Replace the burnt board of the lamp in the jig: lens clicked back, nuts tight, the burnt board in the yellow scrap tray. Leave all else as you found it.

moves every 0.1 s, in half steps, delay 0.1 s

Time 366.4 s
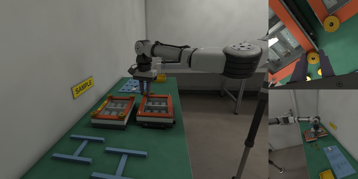C521 R513572413500600500412500547024e579522352

R500498500500434502500
hold
R500498500500496500500
hold
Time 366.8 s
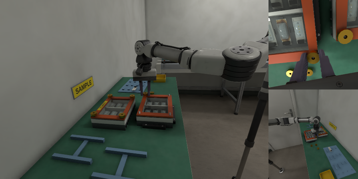C521 R513572413500600500400500510024e579524353

hold
R500498500500500500510
R500498500500500500509
hold
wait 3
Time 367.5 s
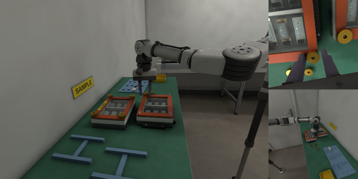C521 R513572413500600500400500510033e579523353

R499500496
R499496474
R496494452
R495494462
R498498484
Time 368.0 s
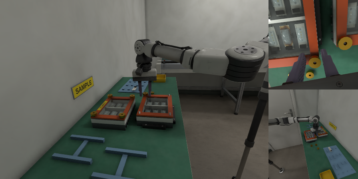C521 R512571408500600500400500510033e580523350

hold
R500502500500500500467
hold
hold
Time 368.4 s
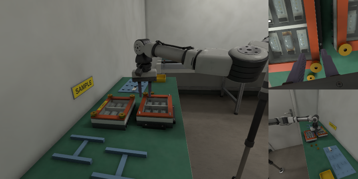C521 R512571406500600500400500510033e581523349

hold
hold
hold
R502500502
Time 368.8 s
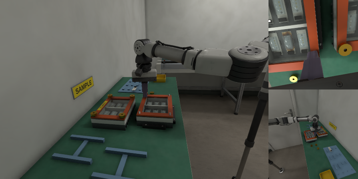C521 R512571406500600500400500510000e581523349

R513500506e503496494
R524500511
R526500515
R522500517
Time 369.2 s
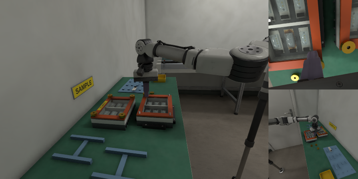C521 R514571407500600500400500510000e581523348

R517500536
R509502553
R494502551
R482502535
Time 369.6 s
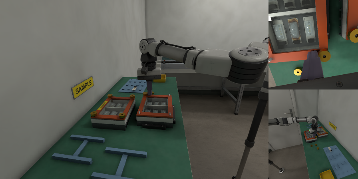C521 R518571413500600500400500510000e581524350

R460500517500500502500
R446500505e480478529
R453500494
R469500482
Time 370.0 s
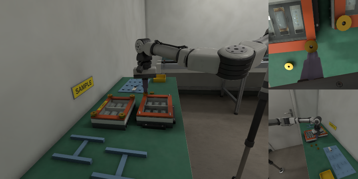C521 R512571419500600500401500510000e576522357

R483500462
R491500445
R503500449
R516500468
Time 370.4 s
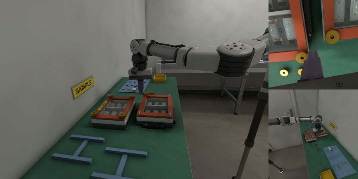C521 R507571412500600500400500510000e577521355

R536500483
R552502493
R547502504e517508476
R530502516
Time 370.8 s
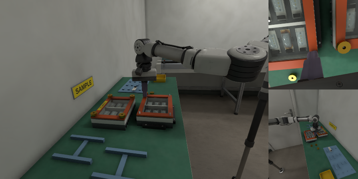C521 R513571407499600500400499509000e581524349

R517500538
R509502557
R495502557
R482502535
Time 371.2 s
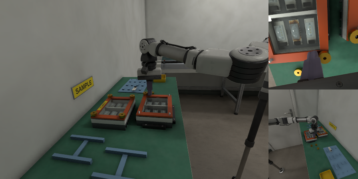C521 R518571413500600499400500510000e581524350

R460502517
R446502505
R451502494
R467500480e495488505
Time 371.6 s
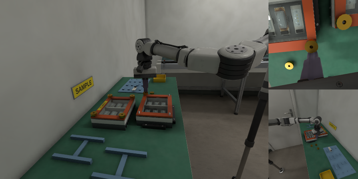C521 R512571419501600500401501510000e577523357

R481500460e504488483
R493500444
R506500451
R516502468
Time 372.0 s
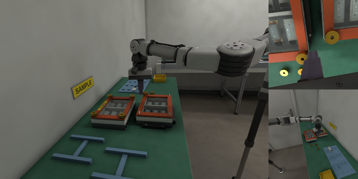C521 R507571412500600500400500510000e577521355

R536502483
R549502492
R545502502
R530502516
